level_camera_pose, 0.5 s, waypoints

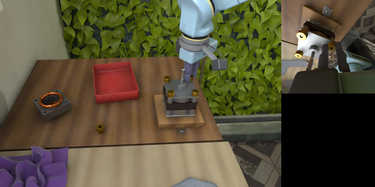R 129 355 510, 0 100 0, 75 0 66, 16. Camera 463, 0 63 77, 100 -1 0
R532589377500600500575500566016

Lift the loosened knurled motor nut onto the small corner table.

R534589376500600500475500597000
